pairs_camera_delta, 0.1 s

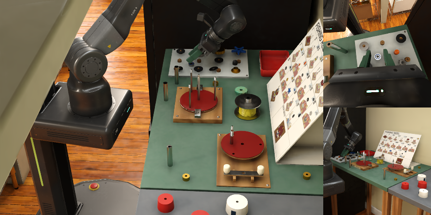R 111 -192 1986, -64 53 56, 23 -57 79, 36. Base. Camera 1041, -4 -81 -58

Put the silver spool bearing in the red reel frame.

position x=+1 y=+12 z=+9 | base forward=+0 left=+0 turn_left=+0.0
